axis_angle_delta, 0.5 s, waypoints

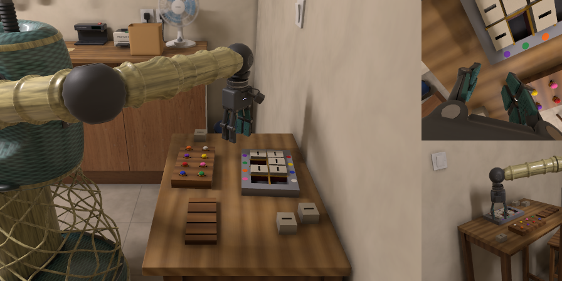R 715 145 77, 1 0 -100, -43 -91 0, 55. Camera 1008 -863 571, -31 84 -45, 94 35 0

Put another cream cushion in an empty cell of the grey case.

position: -10.8 4.5 -0.2; rotation: 0.01 0.01 -1.00 38.9
